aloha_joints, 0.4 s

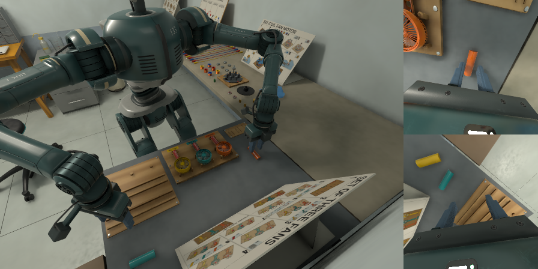R joints 101 72 -111 103 -89 79 -93, 425 -388 93, 0 0 -100, -83 -55 0, 67. L joints 87 32 -106 89 -92 72 -140, 489 144 22, -1 -1 -100, 31 95 -1, 29. Torso joints 383. Base. Camera 730 -356 592, -54 48 -69, 67 74 -2
[1.511, 0.557, -1.853, 1.556, -1.611, 1.254, -2.450, 0.26, 1.756, 1.265, -1.937, 1.804, -1.562, 1.371, -1.630, 0.61, 0.383, 0.000, 0.000, 0.000]

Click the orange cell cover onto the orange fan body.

[1.478, 0.542, -1.863, 1.529, -1.631, 1.226, -2.454, 0.26, 1.756, 1.265, -1.937, 1.804, -1.562, 1.371, -1.630, 0.61, 0.383, 0.000, 0.000, 0.000]
